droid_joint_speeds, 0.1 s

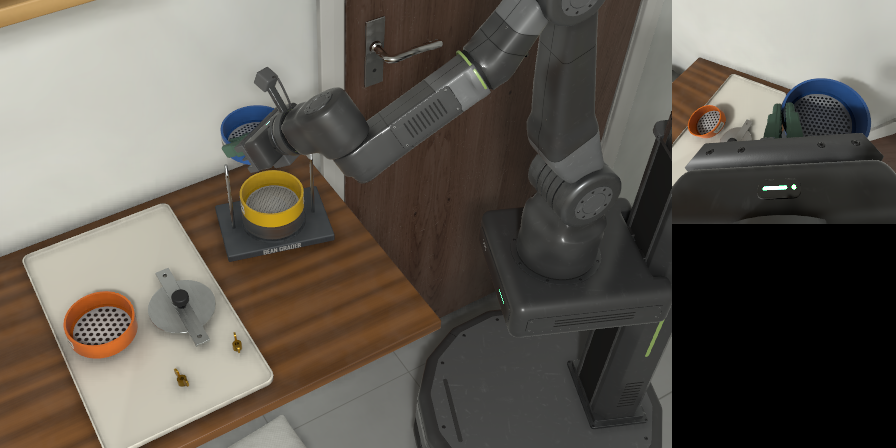R joints -16 22 97 -67 46 -83, 628 -21 228, 64 -51 -58, -62 -78 0, 6. Torso joints 372. Base. Camera 596 1022 1140, -8 -68 -73, -99 13 -1

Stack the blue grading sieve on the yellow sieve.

[0.09, 0.19, 0.37, -0.57, -0.25, 0.73, 1.00, 0.000, 0.000, 0.000, 0.00]
